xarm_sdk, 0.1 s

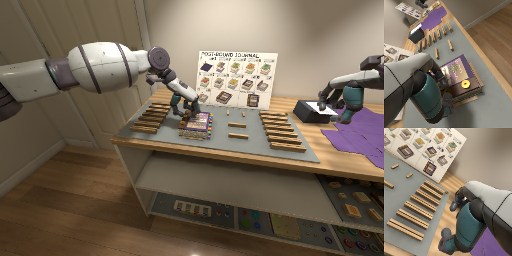R 742 -351 158, 0 0 -100, 100 0 0, 30, tips 23 23 136, 24 92 137, 8 54 93. L 795 143 60, 0 4 -100, -12 99 4, 6, tips 24 -39 133, 27 -74 136, 9 -56 78. Base. Camera 266 16 412, 78 15 -61, 18 -98 0
right.set_servo_cartesian([741.9, -351.3, 157.9, 180.0, -0.2, 89.8])
right.set_gripper_position(212)
right.move_thumb(23.5, 23.4, 135.6)
right.move_index(24.1, 92.4, 137.0)
right.move_middle(8.3, 54.4, 92.9)
left.set_servo_cartesian([794.8, 143.1, 60.1, 177.5, 0.5, -173.1])
left.set_gripper_position(40)
left.move_thumb(24.3, -39.1, 132.8)
left.move_index(26.7, -73.7, 135.6)
left.move_middle(8.8, -56.3, 78.5)
base.move(0.0, 0.0, 0.0)

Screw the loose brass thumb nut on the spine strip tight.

right.set_servo_cartesian([741.7, -351.3, 157.9, 180.0, -0.2, 89.8])
right.set_gripper_position(139)
right.move_thumb(23.9, 27.8, 134.5)
right.move_index(25.1, 88.0, 135.4)
right.move_middle(8.4, 54.4, 92.8)
left.set_servo_cartesian([794.4, 144.6, 63.5, 177.5, 0.5, -156.3])
left.set_gripper_position(48)
left.move_thumb(24.4, -38.9, 132.7)
left.move_index(26.7, -75.2, 135.6)
left.move_middle(8.8, -56.4, 78.5)
base.move(0.1, -0.1, 0.0)
